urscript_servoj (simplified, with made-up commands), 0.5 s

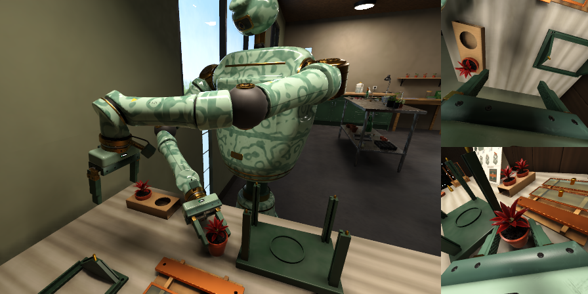R joints 53 16 -99 84 -13 -4 -113, 389 142 48, 22 90 -38, 97 -25 -1, 58. L joints 83 -3 -84 52 108 -91 15, 556 -64 186, 8 -19 -98, 92 39 0, 104. Torso joints 424. Base. Camera 682 460 461, -66 -68 -33, -71 70 0
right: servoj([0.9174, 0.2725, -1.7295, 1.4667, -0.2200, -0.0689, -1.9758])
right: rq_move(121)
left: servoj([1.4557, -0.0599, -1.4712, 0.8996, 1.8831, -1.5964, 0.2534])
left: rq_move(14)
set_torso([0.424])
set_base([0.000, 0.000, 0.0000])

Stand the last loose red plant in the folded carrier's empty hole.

right: servoj([0.8796, 0.4544, -1.6374, 1.8958, -0.0801, -0.6554, -1.7818])
right: rq_move(134)
left: servoj([1.4559, -0.0599, -1.4714, 0.9005, 1.8832, -1.5968, 0.2545])
set_base([0.000, 0.000, -0.0003])
